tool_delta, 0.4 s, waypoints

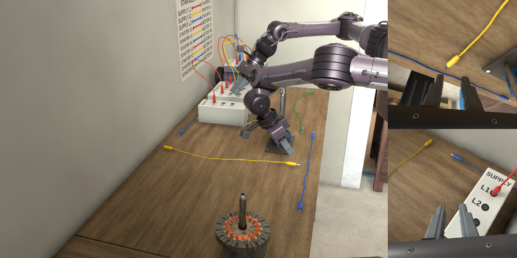R 139 513 1422, -61 77 -21, -33 0 94, 21. L 279 602 1085, 52 85 8, -15 0 99, 27. Base. Camera 667, -2 43 90, 100 5 0

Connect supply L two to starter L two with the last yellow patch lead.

R501500500 L517502549507500511500 B500500500
